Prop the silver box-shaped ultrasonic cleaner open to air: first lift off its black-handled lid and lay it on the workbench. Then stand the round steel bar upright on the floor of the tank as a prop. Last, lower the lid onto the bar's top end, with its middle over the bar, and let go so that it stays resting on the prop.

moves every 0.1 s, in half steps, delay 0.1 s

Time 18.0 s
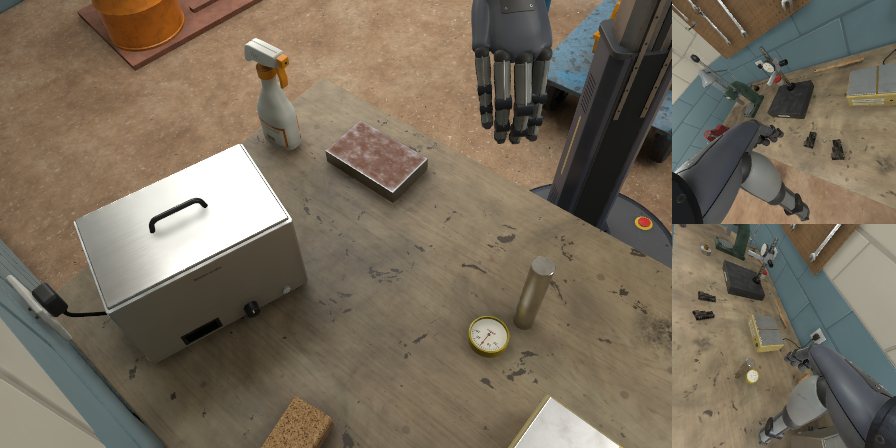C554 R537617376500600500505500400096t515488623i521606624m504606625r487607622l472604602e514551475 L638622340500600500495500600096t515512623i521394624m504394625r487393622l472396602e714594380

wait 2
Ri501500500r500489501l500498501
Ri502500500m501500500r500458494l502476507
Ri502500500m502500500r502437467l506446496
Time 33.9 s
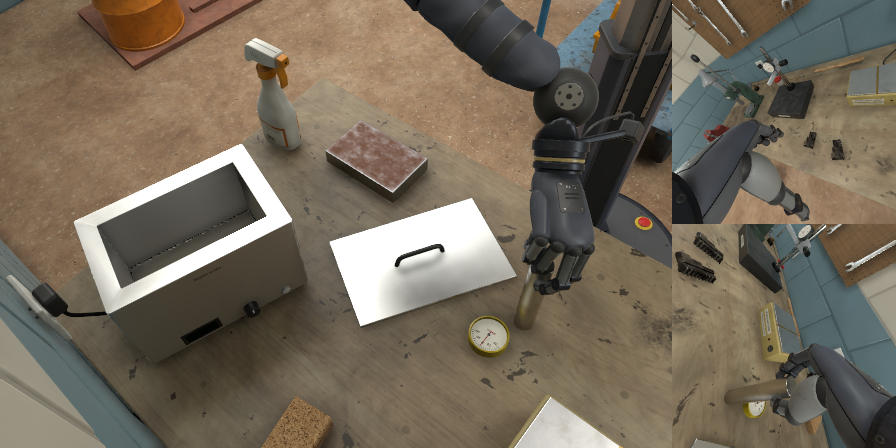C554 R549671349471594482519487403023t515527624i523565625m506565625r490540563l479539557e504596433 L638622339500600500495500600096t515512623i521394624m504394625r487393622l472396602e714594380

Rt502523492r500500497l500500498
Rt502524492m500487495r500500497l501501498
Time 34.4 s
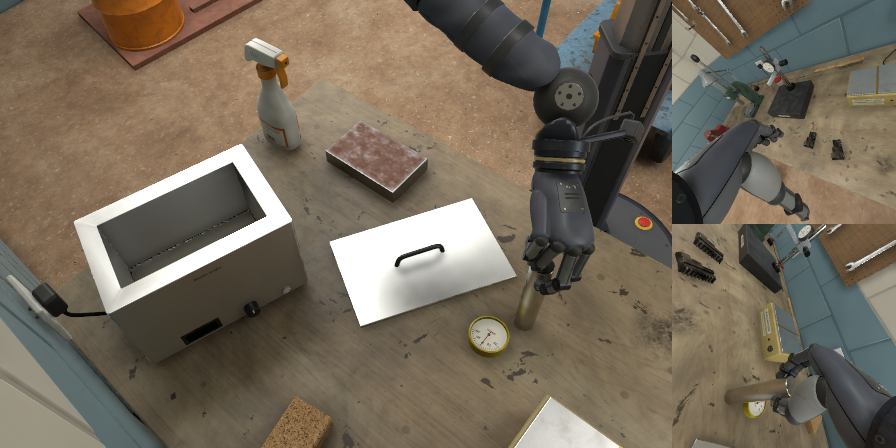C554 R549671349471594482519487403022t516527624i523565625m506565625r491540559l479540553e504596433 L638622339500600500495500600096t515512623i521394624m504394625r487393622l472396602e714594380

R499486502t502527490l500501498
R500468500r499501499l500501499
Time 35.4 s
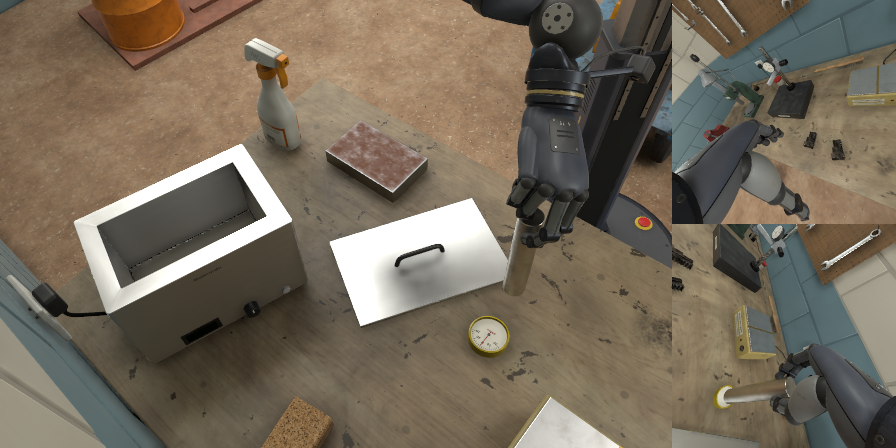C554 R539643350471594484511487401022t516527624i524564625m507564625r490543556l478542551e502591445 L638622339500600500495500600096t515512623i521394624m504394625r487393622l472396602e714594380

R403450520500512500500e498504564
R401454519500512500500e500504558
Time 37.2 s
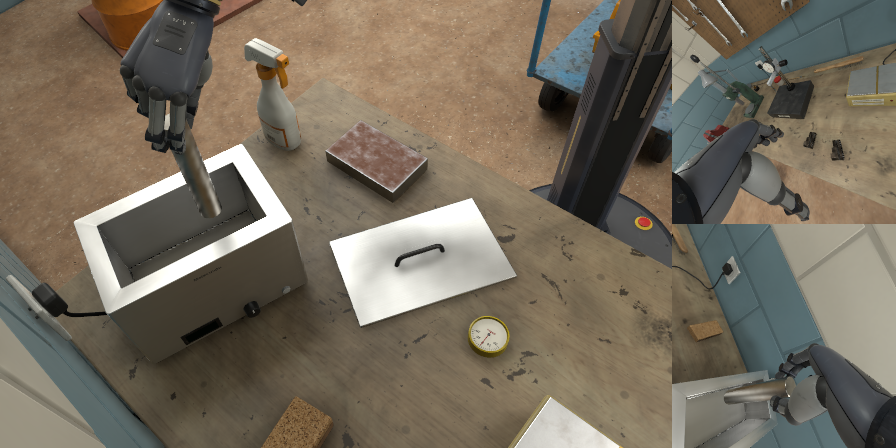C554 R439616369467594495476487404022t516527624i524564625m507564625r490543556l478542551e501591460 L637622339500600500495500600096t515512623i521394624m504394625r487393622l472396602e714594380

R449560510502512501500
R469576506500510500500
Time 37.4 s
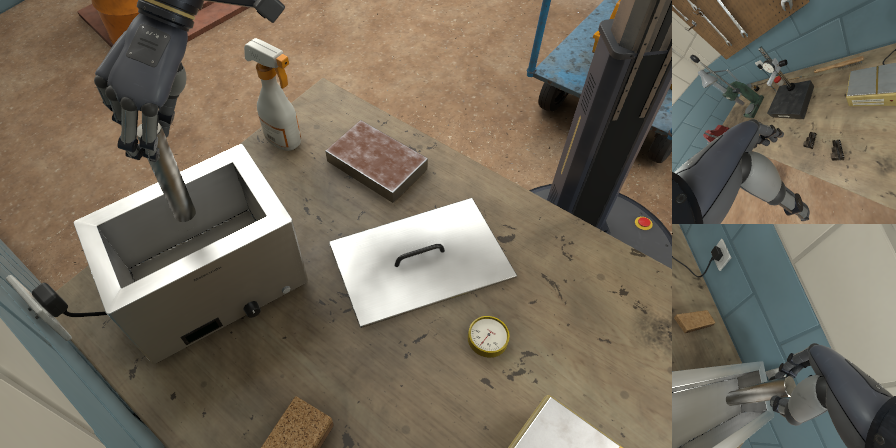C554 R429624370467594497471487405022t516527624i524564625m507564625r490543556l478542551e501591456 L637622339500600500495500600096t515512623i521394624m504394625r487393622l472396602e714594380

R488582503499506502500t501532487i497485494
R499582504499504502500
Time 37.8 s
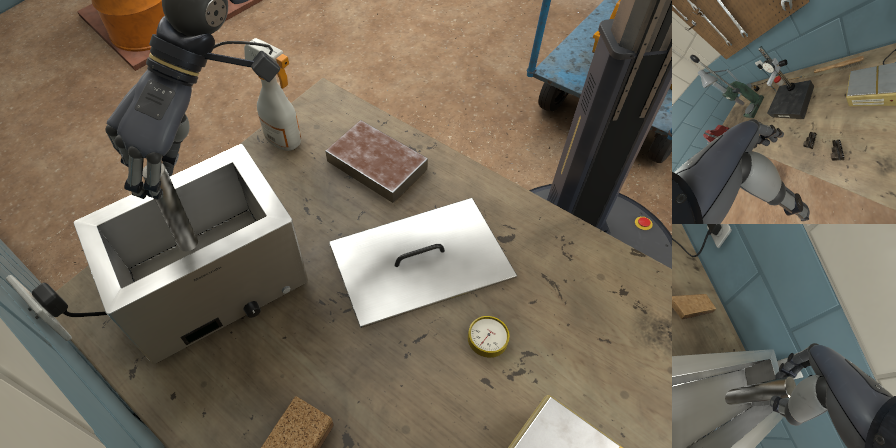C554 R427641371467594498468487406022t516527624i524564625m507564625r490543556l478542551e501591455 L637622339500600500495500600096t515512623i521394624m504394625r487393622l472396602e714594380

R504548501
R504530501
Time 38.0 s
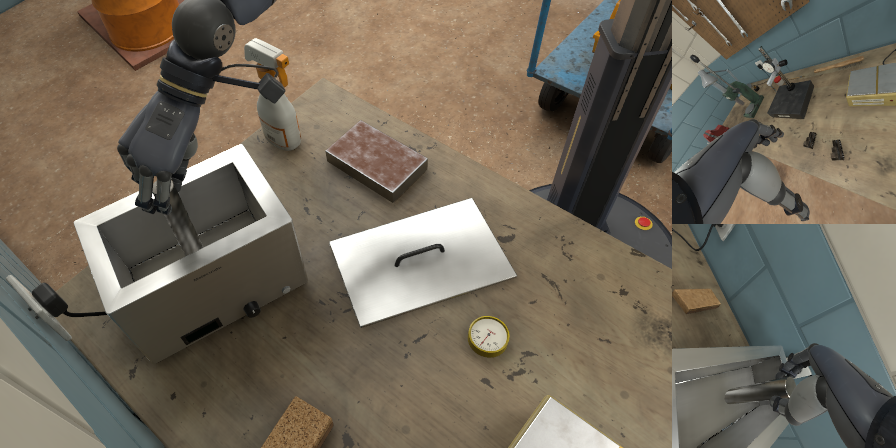C554 R427648371467594498468487406022t516527624i524564625m507564625r490543556l478542551e501591454 L637622339500600500495500600096t515512623i521394624m504394625r487393622l472396602e714594380

R506510502
hold
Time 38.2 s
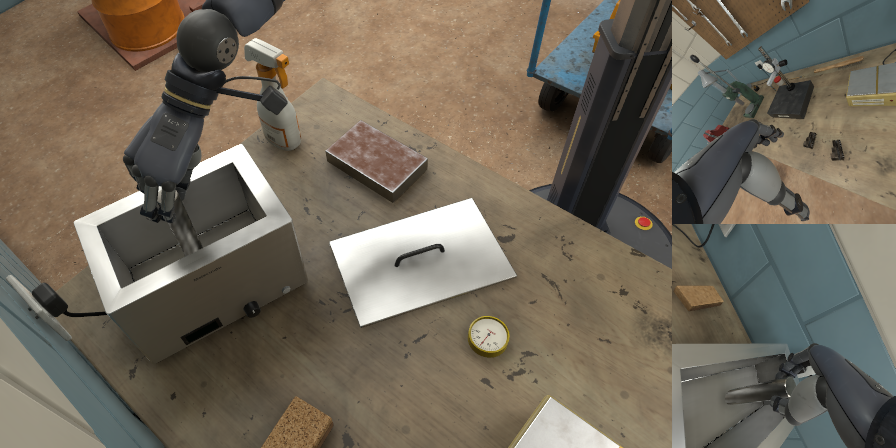C554 R427652370467594498468487406022t516527624i524564625m507564625r490543556l478542551e501592453 L637622339500600500495500600096t515512623i521394624m504394625r487393622l472396602e714594380

hold
hold
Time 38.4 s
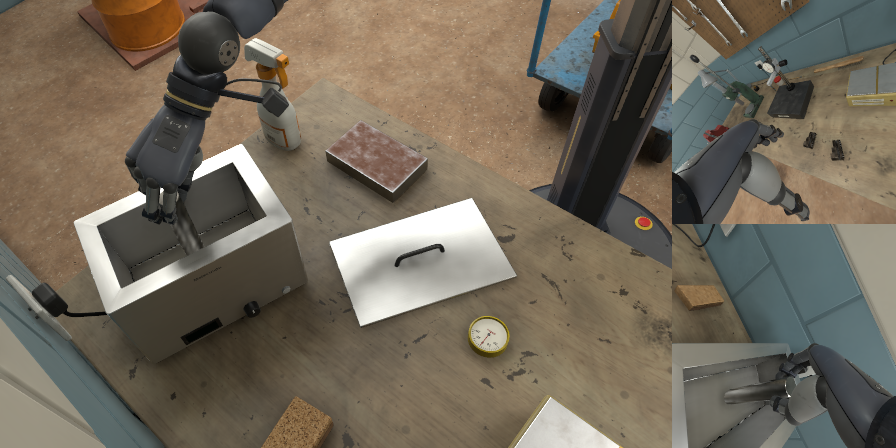C554 R427652371467594498468487406022t516527624i524564625m507564625r490543556l478542551e501592453 L637622339500600500495500600096t515512623i521394624m504394625r487393622l472396602e714594380

R503490502
hold
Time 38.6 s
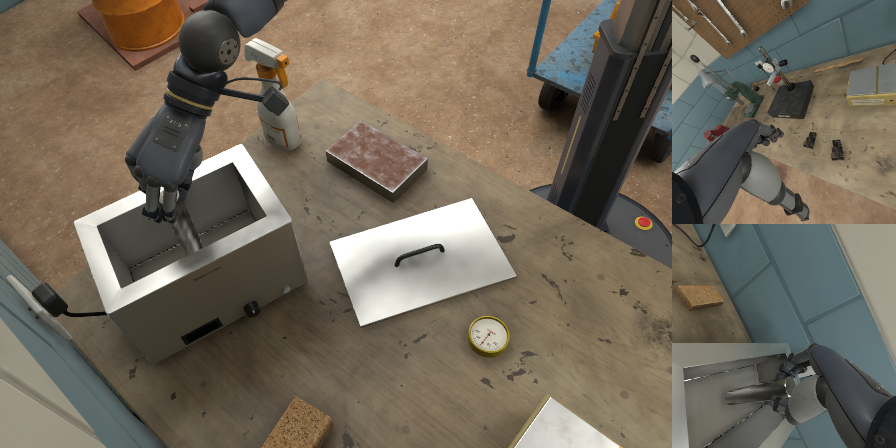C554 R427652371467594498468487406022t516527624i524564625m507564625r490543556l478542551e501592453 L637622339500600500495500600096t515512623i521394624m504394625r487393622l472396602e714594380

R503496500502500501500
R504504501503500500500
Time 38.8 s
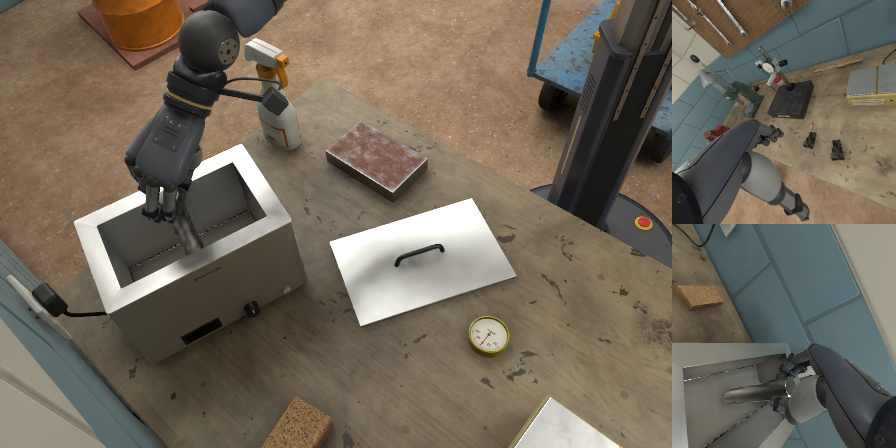C554 R427652371467594498468487406022t516527624i524564625m507564625r490543556l478542551e501592453 L637622339500600500495500600096t515512623i521394624m504394625r487393622l472396602e714594380

R504510501504500498500
R503510502
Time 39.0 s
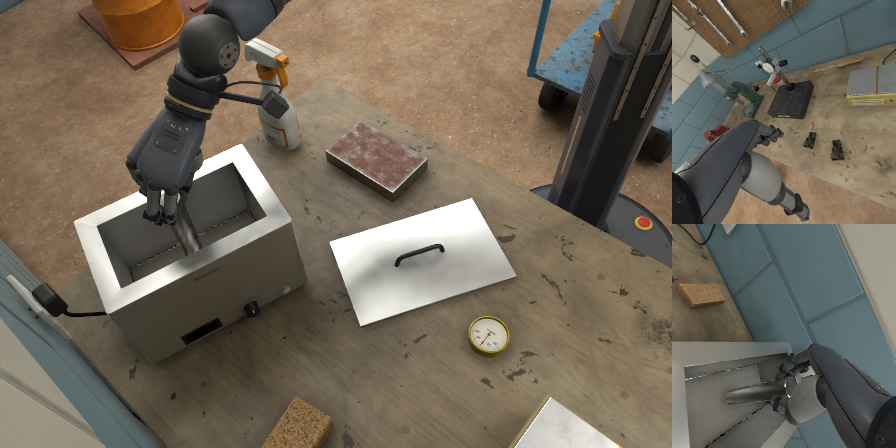C554 R427654371467594500468488406022t516527624i524564625m507564625r490543556l478542551e501592452 L637622339500600500495500600096t515512623i521394624m504394625r487393622l472396602e714594380

R504504501
hold
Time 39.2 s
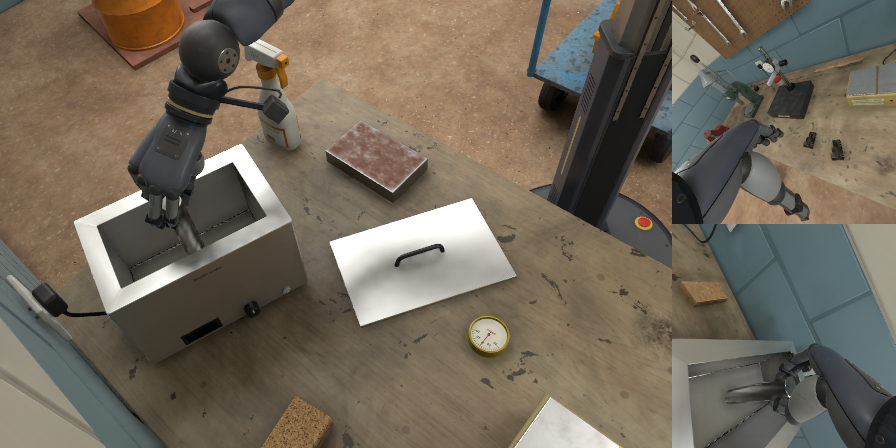C554 R427655371468595500468489406022t516527624i524564625m507564625r490543556l478542551e501592451 L637622339500600500495500600096t515512623i521394624m504394625r487393622l472396602e714594380

R503498502t500517496i499492498m499492497
Rt501500500i500500501m500499500
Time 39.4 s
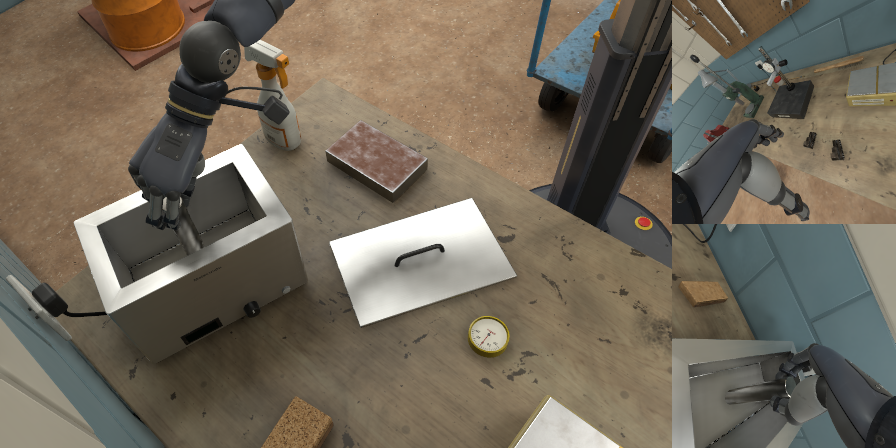C554 R427655371468595500468489406022t515527624i524564625m507564625r490543556l478542551e501592451 L637622339500600500495500600096t515512623i521394624m504394625r487393622l472396602e714594380

Rt500499500i500502500m500501500
Rt500498500i500503500m501503500
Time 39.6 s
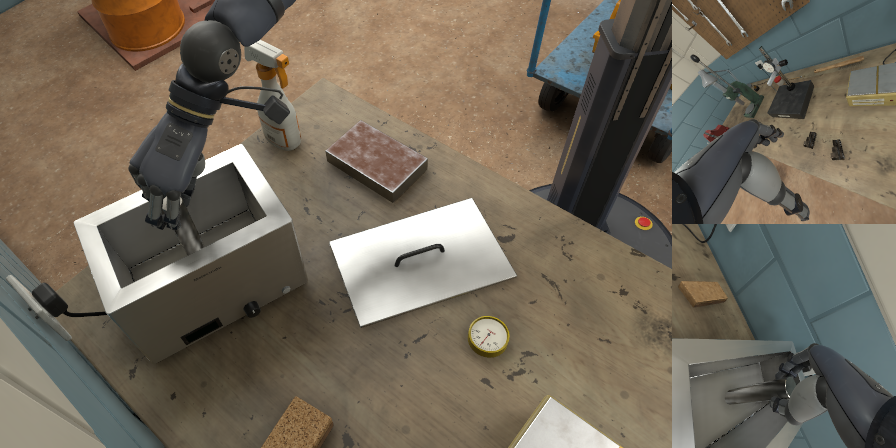C554 R427655371467595500468489406025t516525625i524565626m507565626r490543556l478542551e501592450 L638622339500600500495500600096t515512623i521394624m504394625r487393622l472396602e714594380

Rt500497499i500503499m500504499
Rt500493500i500507500m500508500r500499502l500499502
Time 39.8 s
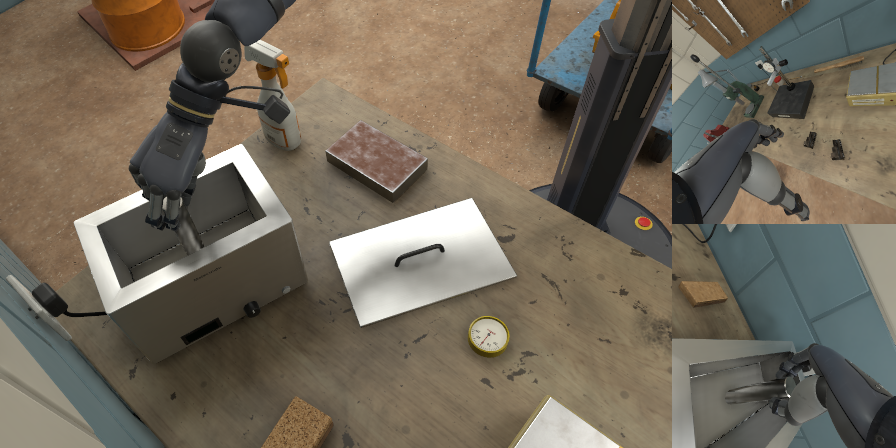C554 R427655371467595500468489406028t516525624i524567626m507567626r490543556l478542551e501592451 L638622339500600500495500600096t515512623i521394624m504394625r487393622l472396602e714594380

Rt500491500i500510500m499512499r500497503l500499504
Rt499494500i500508500m499509499r500498506l500499503
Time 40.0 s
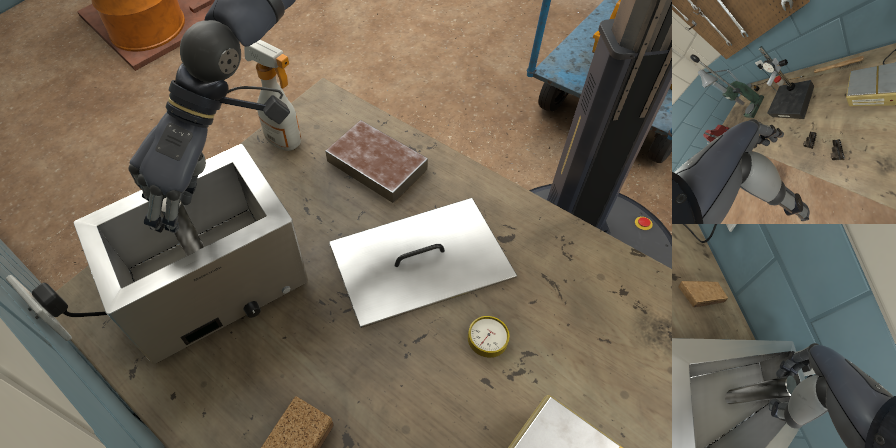C554 R427655371467595500468489406040t516519624i524573625m507575626r490541558l478541553e501592451 L638622339500600500495500600096t515512623i521394624m504394625r487393622l472396602e714594380

Rm500503500r500499504l501499505
Rr500500503
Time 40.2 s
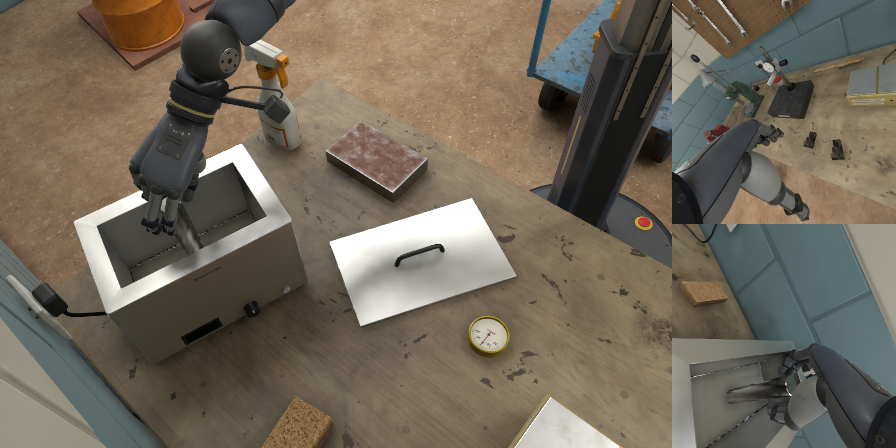C554 R428655371467595500468489406047t515516624i524577625m506579625r490540561l478540556e501592451 L638622339500600500495500600096t515512623i521394624m504394625r487393622l472396602e714594380

R500492500r500500502l501499504
R500476500m500499500r500500502l500500502
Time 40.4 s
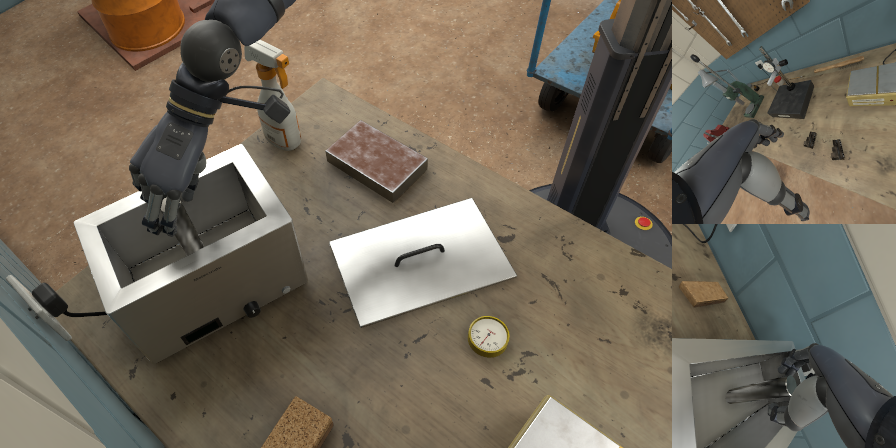C554 R428655371467595500468489406046t515516624i524577625m507578625r490540562l479540558e501592451 L638622339500600500495500600096t515512623i521394624m504394625r487393622l472396602e714594380

R500454500r500500502l500500501
R502438501r500500502
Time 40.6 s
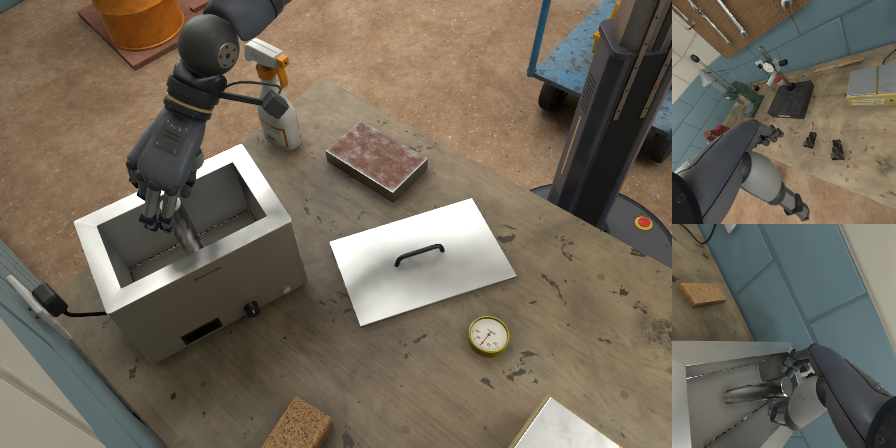C554 R427650371467595500468489406046t515516624i524577625m507577625r490540564l479539559e501592452 L638622339500600500495500600096t515512623i521394624m504394625r487393622l472396602e714594380

R502438501r500500502
R502450501
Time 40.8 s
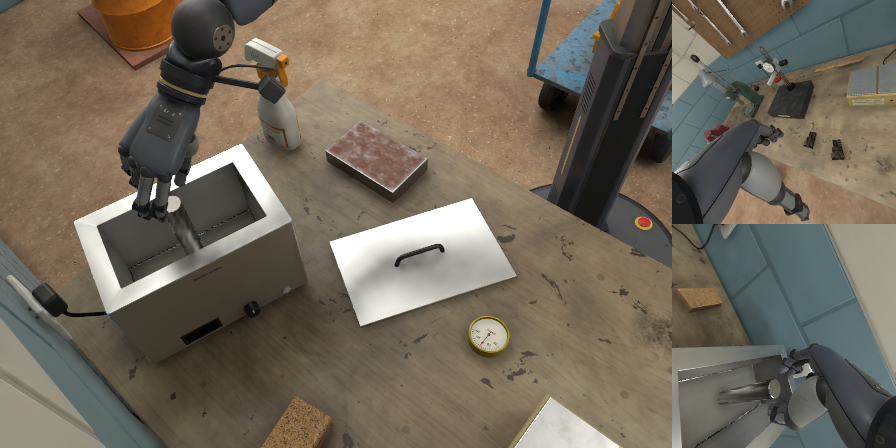C554 R428645371467595500468489406046t515516624i524577625m507577625r490540565l479539559e501591453 L638622339500600500495500600096t515512623i521394624m504394625r487393622l472396602e714594380

R500470500
hold
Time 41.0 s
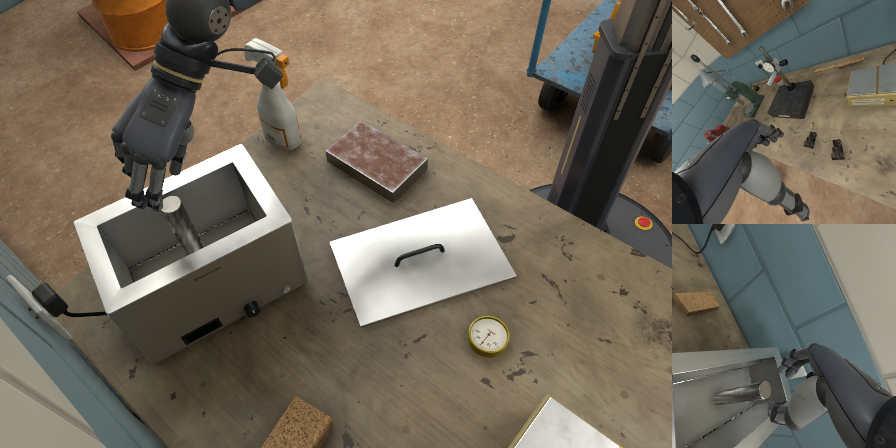C554 R428640371467595500468489406046t515516624i524577625m507577625r490540566l479539559e501591454 L638622340500600500495500600096t515512623i521394624m504394625r487393622l472396602e714594380

hold
R501500498
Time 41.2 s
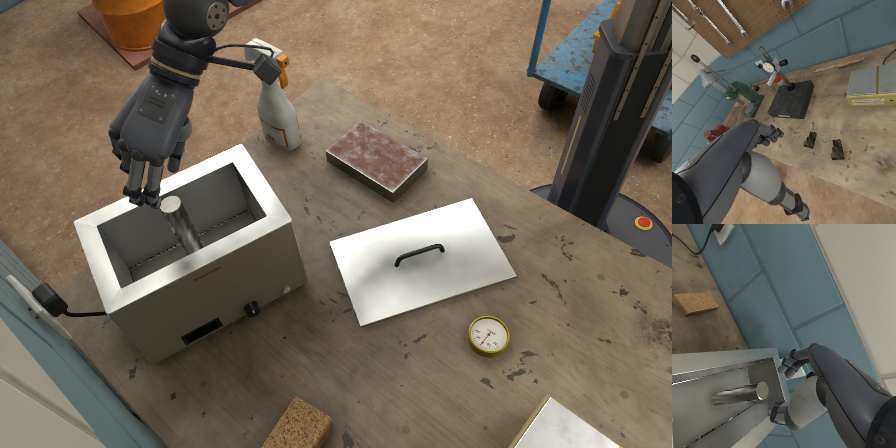C554 R427640371467595500468489406046t515516624i524577625m507577625r490540566l479539559e501591454 L638622339500600500495500600096t515512623i521394624m504394625r487393622l472396602e714594380

hold
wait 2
R519504502500496503500t500508500i500492500m500495500
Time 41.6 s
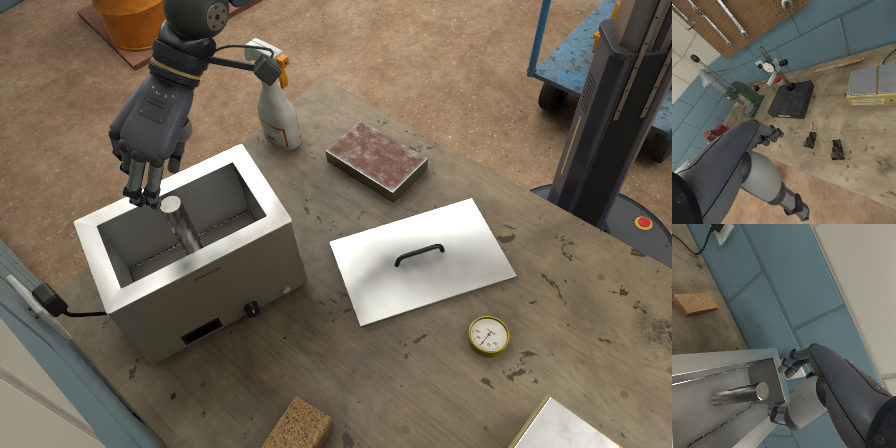C554 R428640371467595500468489406046t515516624i524577625m507577625r490540566l479539559e501591454 L638622339500600500495500600096t515512623i521394624m504394625r487393622l472396602e714594380

R539510505500492503500t500510500i500490500
R567518509501488506500t500504500i500495500m500495500
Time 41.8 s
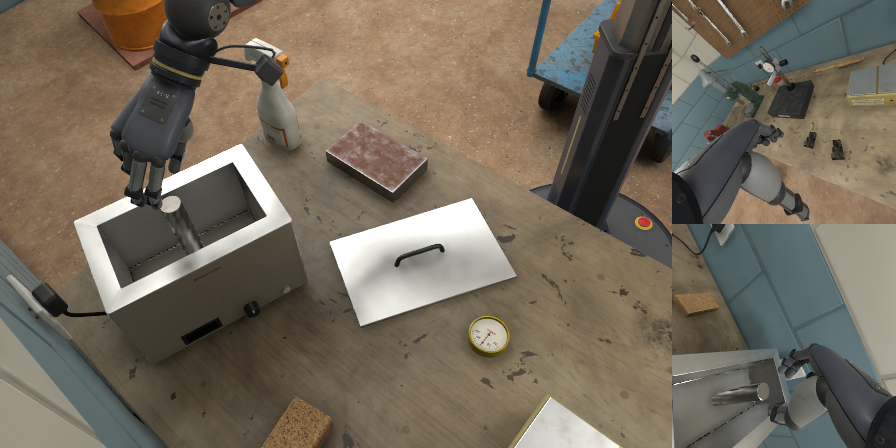C554 R429640371467594500469489406043t515517624i524576625m507576625r490540566l479539559e501591455 L638622339500600500495500600096t515512623i521394624m504394625r487393622l472396602e714594380

R588522514501486508500t500503500i500496500m500495500
R603526515500484510500t500502500m500495500
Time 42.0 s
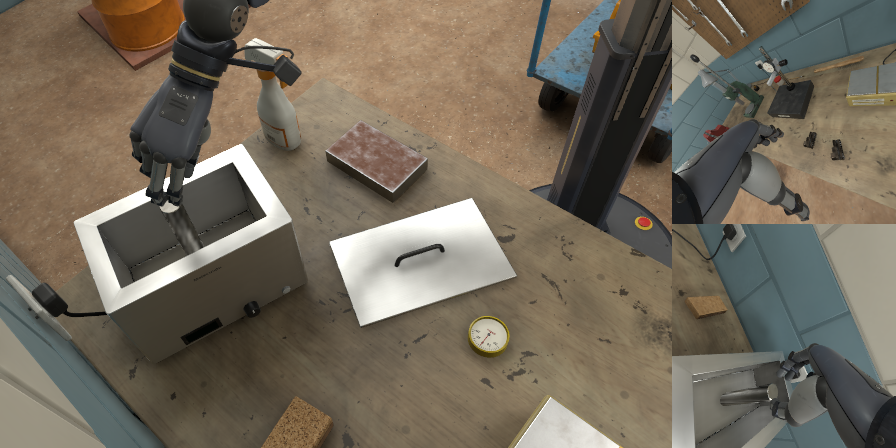C554 R435642371465594499473489404032t515524624i524569625m507572625r490540566l479539559e501590461 L638622339500600500495500600096t515512623i521394624m504394625r487393622l472396602e714594380

R607528513500482510500t500503500e510490561
R610530513501480508500t500503499i499498499m500498499e510496551
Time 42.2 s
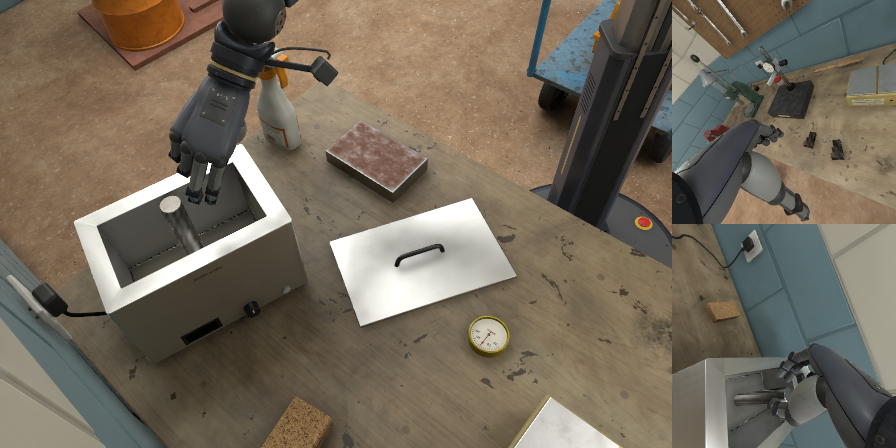C554 R448645373460592496481488403028t515525624i524567625m507568625r490540566l479539559e503588472 L638622340500600500495500600096t515512623i521394624m504394625r487393622l472396602e714594380

R608530512501480508500t501510498i499495499m499495498r500501498l500500498e511500547
R608530512500480510500t500501500i500499500m500498500r500501500l500499500e510504539
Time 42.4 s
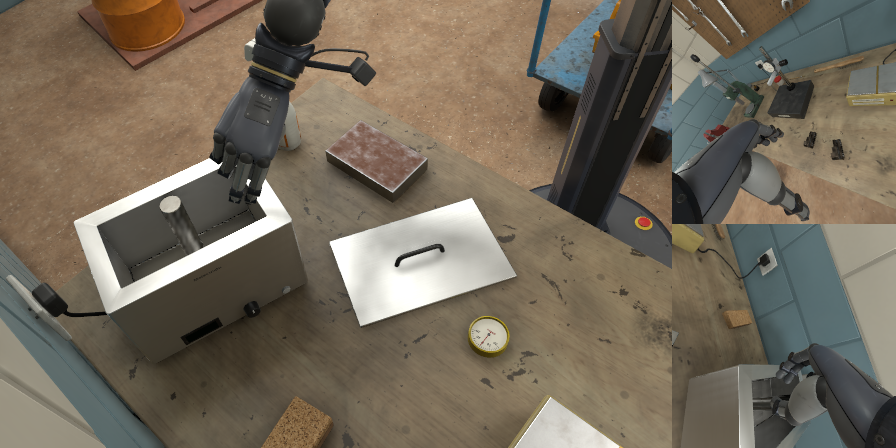C554 R457648374458591494486487402026t515526624i524567625m507567625r490540566l479539559e503588474 L638622340500600500495500600096t515512623i521394624m504394625r487393622l472396602e714594380

R608530512500482510500t501505499i500497499m500497499r500500499l500500499e510510539
R607530513501482508500t500495501i500503500m500503501r500500501l500500501e509514530 Le502500501
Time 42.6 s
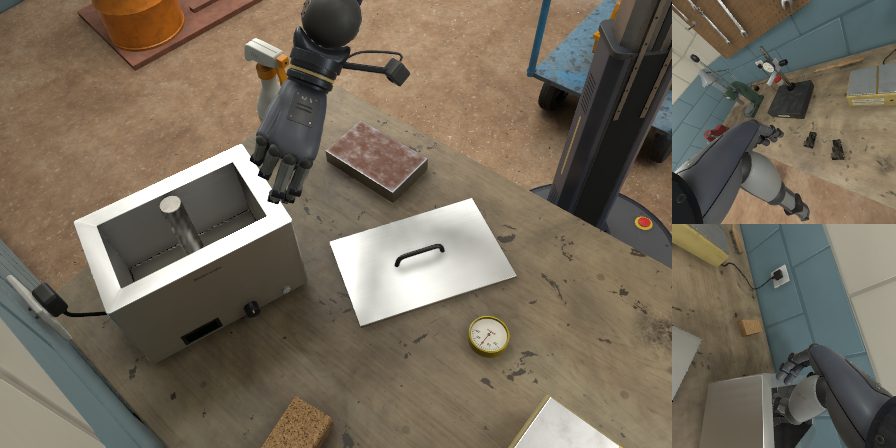C554 R471652376454588490496487401020t515530623i524564625m506565625r490541565l478539558e505589481 L638622339500600500495500600096t515512623i521394624m504394625r487393622l472396602e714594380

R607532513501480508500i500503501e507518526
R605536512500480510500e508522519 Le499502502
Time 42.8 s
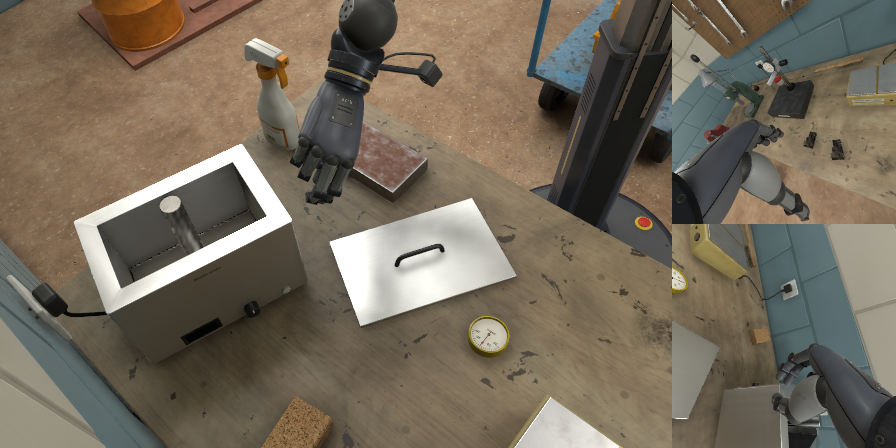C554 R479654377452587488501487401019t516530623i523564624m506565624r490540565l478539558e506590482 L638622340500600500495500600096t515512623i521394624m504394625r487393622l472396602e714594380

R601540514501480511500e506526512 Le502502501
R597548513500478513500e503526505
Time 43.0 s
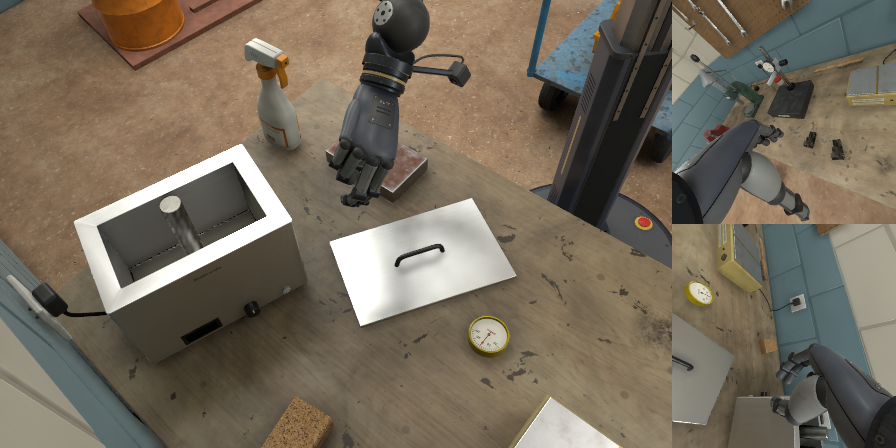C554 R491658378450585484509487401025t515527624i524567625m506567625r490541566l478539559e506592485 L638622340500600500495500600096t515512623i521394624m504394625r487393622l472396602e714595380

R593558512500476513500e501532498
R584570510501476511500e497532485
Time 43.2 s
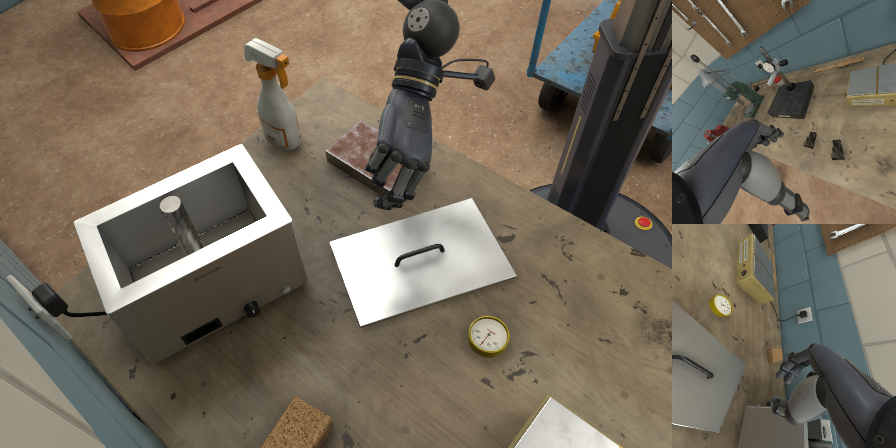C554 R501663379447583481517488402026t515526624i524567626m506567625r490541566l478539559e507595485 L638622339500600500495500600096t515512623i521394624m504394625r487393622l472396602e714594380

R572580509501476511500e490522467
R551586507501480511500e484510449
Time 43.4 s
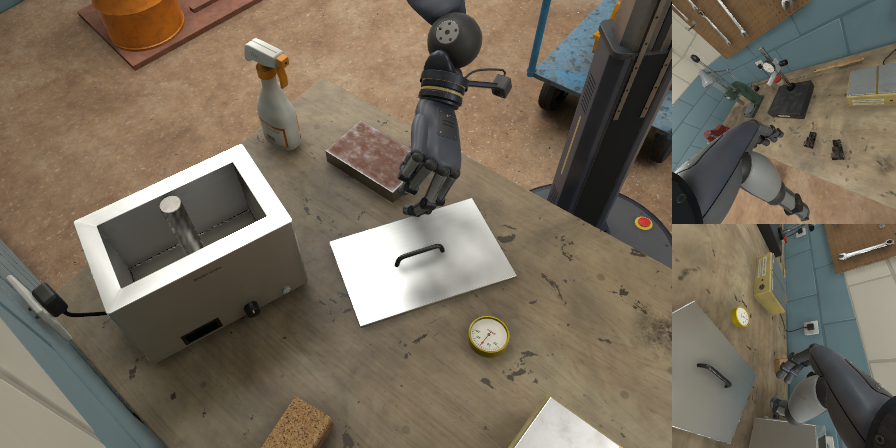C554 R510669380446580476526489404026t515526624i524567626m506567625r490541566l478539559e507599484 L638622340500600500495500600096t515512623i521394624m504394625r487393622l472396602e714594380

R532584505500484510500e475482419
R519568502499486507500e476468402
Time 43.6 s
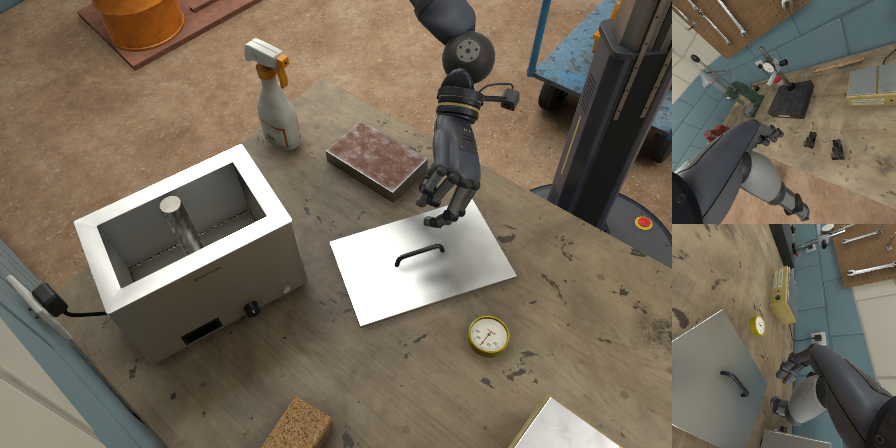C554 R516679381444578472534491406026t515526624i524567626m506567625r490541566l478539559e505600479 L638622340500600500495500600096t515512623i521394624m504394625r487393622l472396602e714594380

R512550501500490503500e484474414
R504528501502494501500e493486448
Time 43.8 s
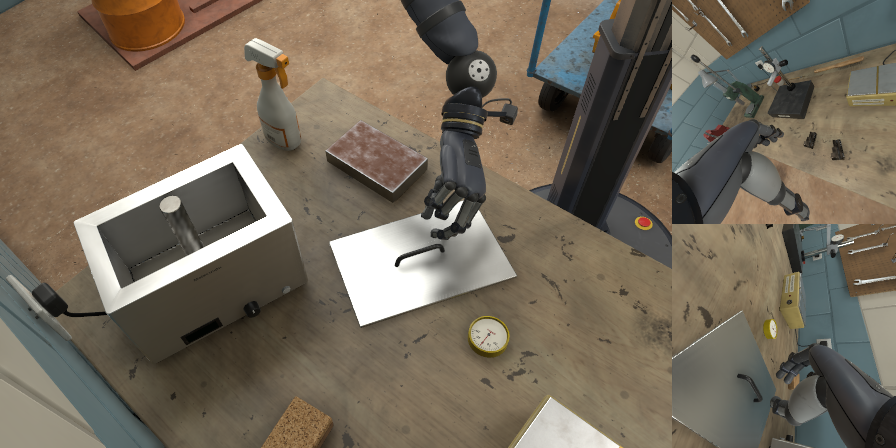C554 R518686381443576469539491408026t515526624i524567626m506567625r490541566l478539559e502597468 L638622339500600500495500600096t515512623i521394624m504394625r487393622l472396602e714594380

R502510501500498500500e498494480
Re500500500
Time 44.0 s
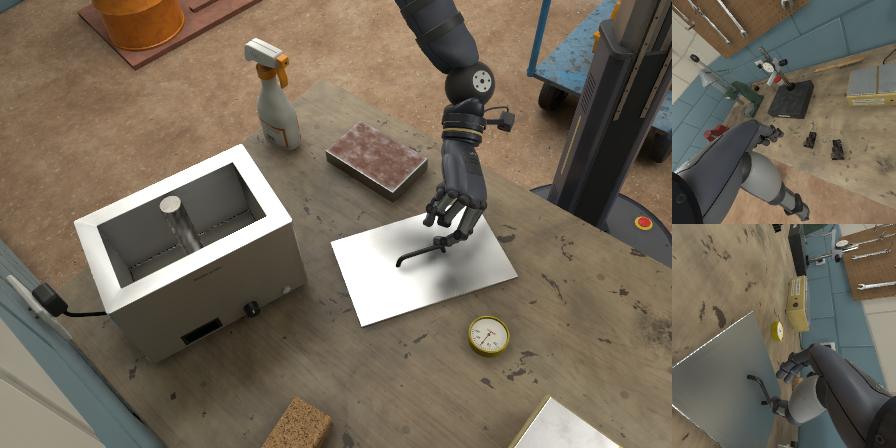C554 R519690381444576468541492409026t515526624i524567626m506567625r490541566l478539559e501595462 L638622339500600500495500600096t515512623i521394624m504394625r487393622l472396602e714594380

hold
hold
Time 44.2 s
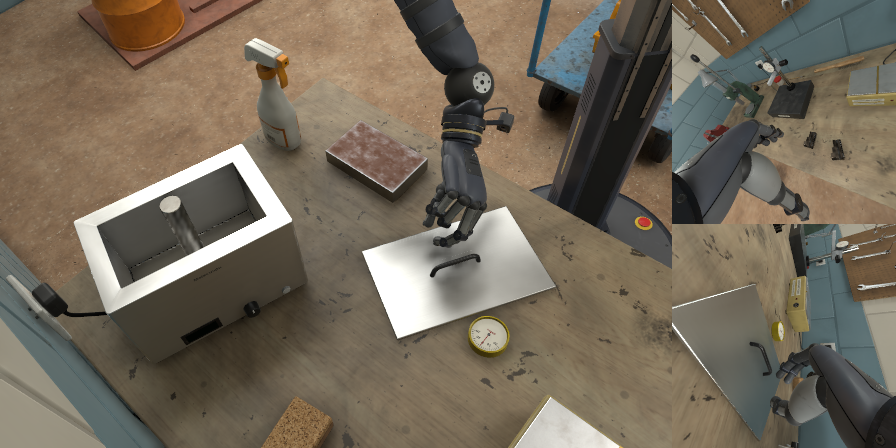C554 R519690381444576468541492409026t515526624i524567626m506567625r490541566l478539559e501595462 L638622339500600500495500600096t515512623i521394624m504394625r487393622l472396602e714594380

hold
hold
